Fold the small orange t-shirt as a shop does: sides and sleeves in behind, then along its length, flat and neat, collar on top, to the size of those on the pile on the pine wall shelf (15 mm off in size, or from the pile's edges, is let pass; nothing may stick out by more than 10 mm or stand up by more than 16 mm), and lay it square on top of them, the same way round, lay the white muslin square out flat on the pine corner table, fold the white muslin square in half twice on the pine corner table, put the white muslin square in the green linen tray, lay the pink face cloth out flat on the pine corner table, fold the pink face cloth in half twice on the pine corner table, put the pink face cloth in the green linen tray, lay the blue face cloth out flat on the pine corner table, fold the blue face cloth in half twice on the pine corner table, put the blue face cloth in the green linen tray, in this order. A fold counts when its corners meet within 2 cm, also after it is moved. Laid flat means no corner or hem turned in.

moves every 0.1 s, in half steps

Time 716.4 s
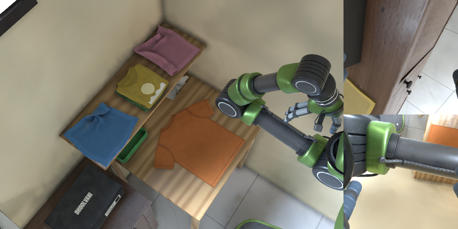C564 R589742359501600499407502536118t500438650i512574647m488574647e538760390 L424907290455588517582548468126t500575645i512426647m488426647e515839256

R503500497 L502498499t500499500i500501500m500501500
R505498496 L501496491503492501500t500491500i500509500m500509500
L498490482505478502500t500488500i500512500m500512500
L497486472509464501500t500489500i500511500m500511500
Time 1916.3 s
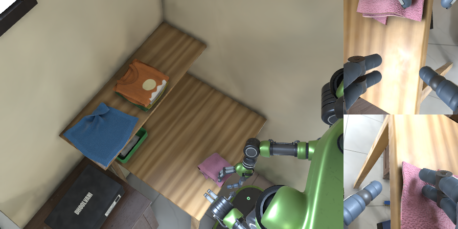C564 R544925365427560466432445549047t500468645i512530647m488534647e650848378 L527912343472579554567556452045t500532645i512469646m488469646e588840260

R512506492503500503500m500495499
R512506492503500503500m500493499
R512504492503500503500m500492499
R514504491503498503500m500491499
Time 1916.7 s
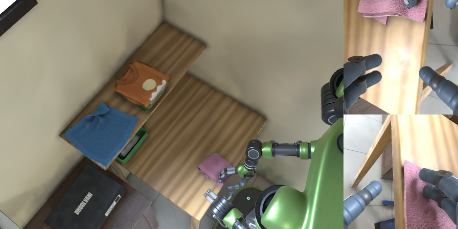C564 R545926364426559468433442548048t500468645i512530647m488535647e652847379 L527912343472579554567556452045t500532645i512469646m488469646e588840260

R514504491504498505500m500490499
R514506491m500490498
R512506492502500506500m500489498
R512504492501500504500m500489498
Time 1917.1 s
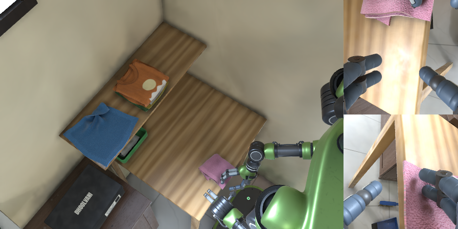C564 R546926363424557468435439546047t500468645i512530647m488533647e654846379 L527912343472579554567556452045t500532645i512469646m488469646e588840260

R511504494m500489498
R509502495503500501500
R506498498503500501500m500489498
R504492499503500503500
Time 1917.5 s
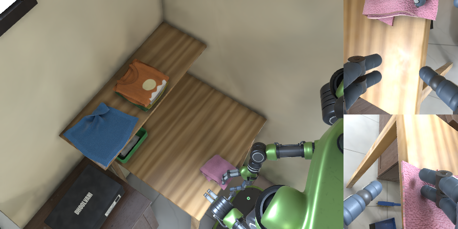C564 R547926362423556469436437545046t500468645i512530647m488531646e656846380 L527912343472579554567556452045t500532645i512469646m488469646e588840260

R504488499504500505500m500489499
R503484497504500507500
R502488495505500509500m500494499
R501490496506500511500m500498500
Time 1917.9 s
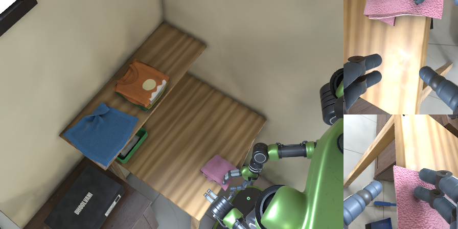C564 R548924362421554470438434543041t500468645i512530647m488522645e658845381 L527912343472579554567556452045t500532645i512469646m488469646e588840260

R498496494508500512500m500503500
R496496495508500512500m500507501
R496498495508500512500m500508501
R498498494508500512500
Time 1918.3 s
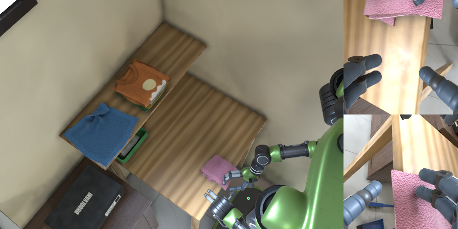C564 R547923361418550473443429541044t500468645i512530647m488527646e660844383 L527912343472579554567556452045t500532645i512469646m488469646e588840260

hold
hold
hold
hold
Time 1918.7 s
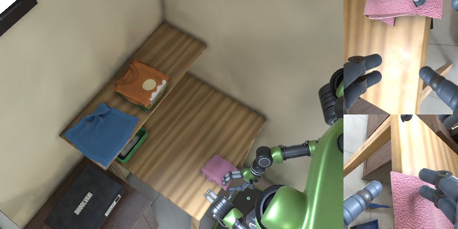C564 R547923361416548474445426539045t500468645i512530647m488530646e661844385 L527912343472579554567556452045t500532645i512469646m488469646e588840260

hold
R493502504
R486506509
R481504513
R479502513
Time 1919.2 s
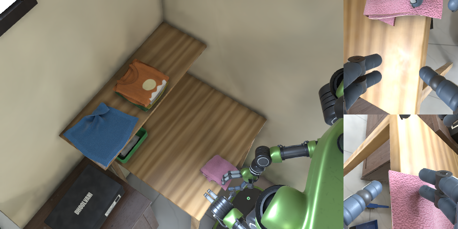C564 R546924362416548474445426539045t500468645i512530647m488530646e659844384 L527912343472579554567556452045t500532645i512469646m488469646e588840260

R479498513
R481496513
R487492511
R492486507
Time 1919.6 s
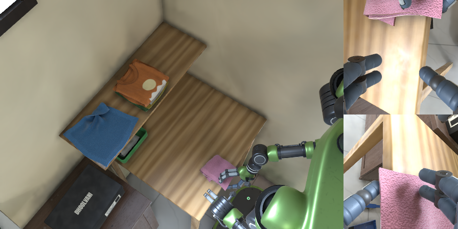C564 R543923364416548474445426539045t500468645i512530647m488530646e657845382 L527912343472579554567556452045t500532645i512469646m488469646e588840260

R495482504
R497480503
R496478501
R498480501
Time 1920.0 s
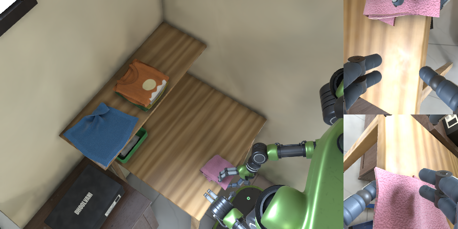C564 R542920364416548474445426539045t500468645i512530647m488530646e657845381 L527912343472579554567556452045t500532645i512469646m488469646e588840260

R498484501
hold
hold
hold
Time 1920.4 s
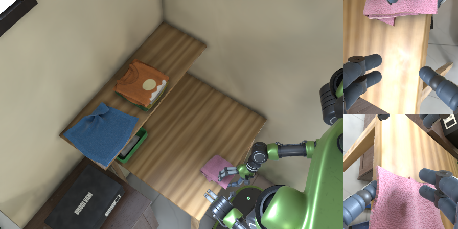C564 R542918364416548474445426539045t500468645i512530647m488530646e658845381 L527912343472579554567556452045t500532645i512469646m488469646e588840260

hold
R502502499t500505500i500495500m500495500
R504504499
R503506497i500495500
R505506496t500505500i500495500m500496500
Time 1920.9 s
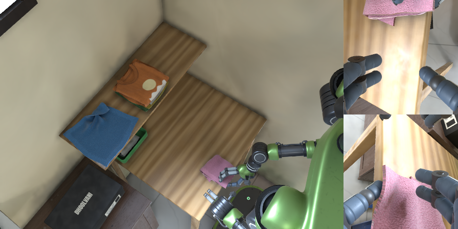C564 R542919364416548474445426539036t500473645i512526647m488525646e658845381 L527912343472579554567556452045t500532645i512469646m488469646e588840260

R505506496t500505500i500495500m500496500
R505506496i500495500m500496500
R503506497t500504500i500495500m500496500
R503506497t500504500i500495500m500496500
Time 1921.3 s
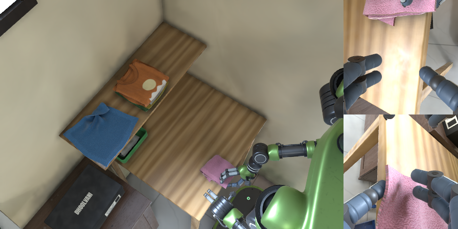C564 R543920364416548474445426539026t500478645i512520647m488521646e658845382 L527912343472579554567556452045t500532645i512469646m488469646e588840260

R505506496t500504500i500495500m500496500
R505506496t500504500i500495500m500496500
R506506498t500504500i500495500m500496500
R506506498t500504500i500495500m500496500
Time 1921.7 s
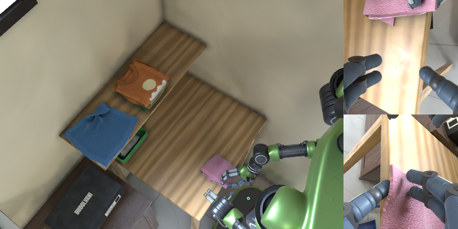C564 R544921363416548474445426539016t500482645i512515647m488517646e659845382 L527912343472579554567556452045t500532645i512469646m488469646e588840260

R505506496t500504500i500495500m500496500
Rt500504500i500495500m500496500
R503506497t500504500i500495500m500496500
R505506496t500504500i500495500m500496500
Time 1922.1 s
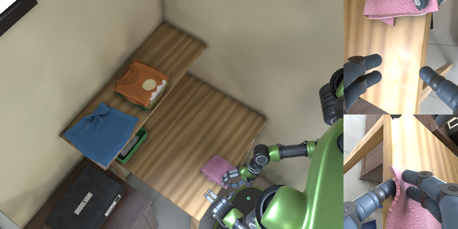C564 R544922363416548474445426539007t500487645i512509647m488513646e659844383 L527912343472579554567556452045t500532645i512469646m488469646e588840260

Rt500505500i500495500m500495500
R503504497t500505500i500494500m500495500
Rt500505500i500494500m500495500
R502502499t500506500i500492499m500494500
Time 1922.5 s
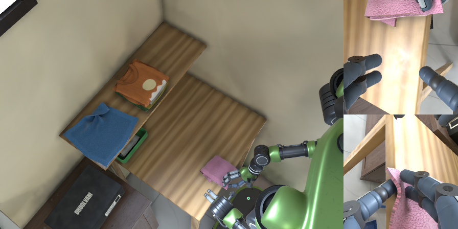C564 R545922362416548474445426539004t500488647i512507649m488511648e659844383 L527912343472579554567556452045t500532645i512469646m488469646e588840260

Rt500502499m500493499
Ri500495498m500492499
Rt500506498i500494497m500496498
Rt500512496i500491496m500493497
Rt500516493i500487494m500489494
Rt500518492i500485493m500486494
Rm500487494
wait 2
R499488504499500498500
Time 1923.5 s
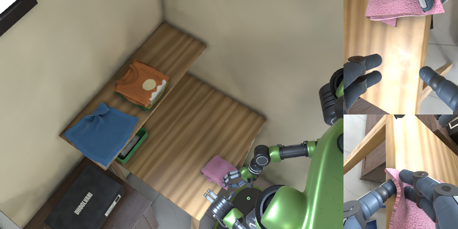C564 R545922362416548474445426539001t500489647i512506649m488508647e659844383 L527912343472579554567556452045t500532645i512469646m488469646e588840260

R499478509499500496500
R499468515496502495500
R500464519496502495500i500484493
R501464523497502492500
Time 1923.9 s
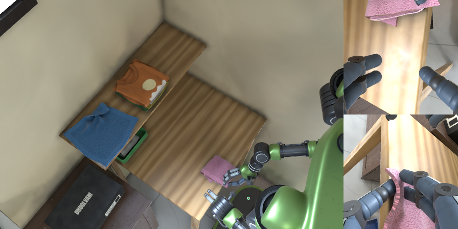C564 R545919364417550474444427540001t500489647i512507649m488507647e660844381 L527912343472579554567556452045t500532645i512469646m488469646e588840260

R505464526499504492500
R508466531499504492500
R510466535499506492500
R510468537501506491500
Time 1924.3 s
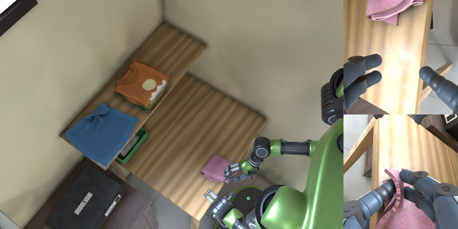C564 R546913369419553475442430541001t500489647i512507649m488507647e661843377 L527912343472579554567556452045t500532645i512469646m488469646e588840260

R510470537501506489500
R512474536501506491500
R514476535501506491500
R516478535504506492500
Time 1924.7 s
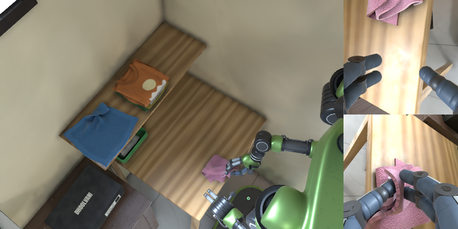C564 R548909375421557478440433543000t500489647i512507649m488507647e661843372 L527912343472579554567556452045t500532645i512469646m488469646e588840260

R518480534504506492500
R520482533504506492500
R520484533504508492500
R520484533504508492500
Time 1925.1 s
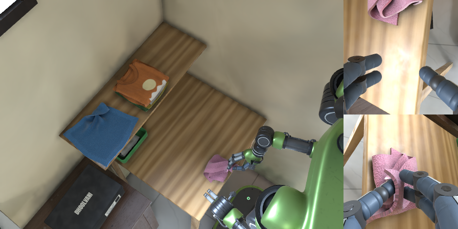C564 R551906380423561481438435544000t500489647i512507649m488507647e661842368 L527912343472579554567556452045t500532645i512469646m488469646e588840260

R520484533504506494500
R513488525502504495500
hold
hold
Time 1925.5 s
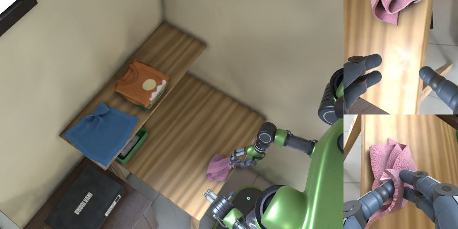C564 R553904384424563484437436544000t500489647i512507649m488507647e661841365 L527912343472579554567556452045t500532645i512469646m488469646e588840260

hold
hold
R494484506505502502500 L495496504
R486468515508504506500 L490494508502500499500
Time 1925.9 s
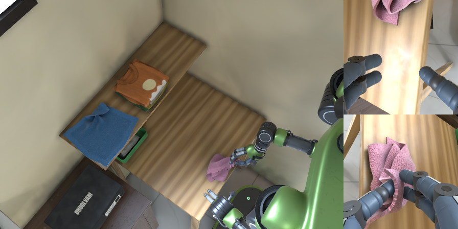C564 R553903385424563486438435544000t500489647i512507649m488507647e661842365 L527912343472579554567556452045t500532645i512469646m488469646e588840260

R480454522511504507500 L486492509
R479450524511504507500 L484492510504502501500
R477448525511504507500t500517492 L484492510
R477448525511504509500 L485492511505502502500
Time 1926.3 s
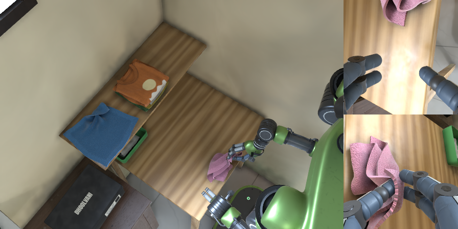C564 R549895389421561491441430541000t500489647i512507649m488507647e661842365 L525911345472578556567557453045t500532645i512469646m488469646e588841262

R475446525511506509500 L485492511505502502500
R471446527511506509500 L482492510505502502500
R467444528512506511500 L480492509505502502500
R462442530512506511500 L480492509505502502500
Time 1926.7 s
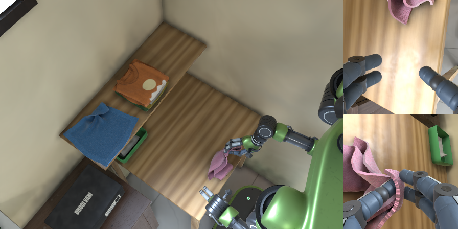C564 R545887393418557497446425538000t500490646i512507649m488507647e659842366 L522909346472576558565560453045t500532645i512469646m488469646e588842264

R456440532513506513500 L478492510507504502500
R453438535515506512500 L477492508508504504500
R451436536515506512500 L477492508508504504500
R452436533515506512500 L477492508508502504500
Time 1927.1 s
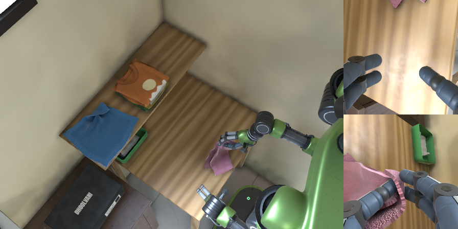C564 R537877399415552504452419534000t500490646i512507649m488507647e655845368 L518908348472574561564562455045t500532645i512469646m488469646e588843267

R450436534515506512500 L477492508508502504500
R450436534513506513500 L477492508508502504500
R450436534513506513500 L477492508508504506500
R450436532513506514500 L475492508508504506500
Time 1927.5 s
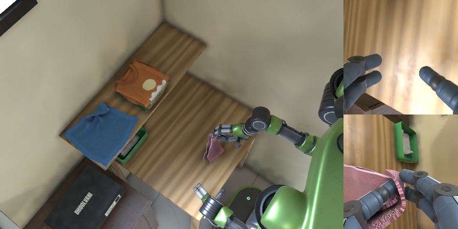C564 R529867404412546510459414530000t500490646i512507649m488507647e649847372 L515907349471570565561566456045t500532645i512469646m488469646e588844270

R449436530513506514500 L472490510511506507500
R446436529514506516500 L470490510513506506500
R446436527514506516500 L465488510515508507500
R446436527514506516500 L463488510516508509500
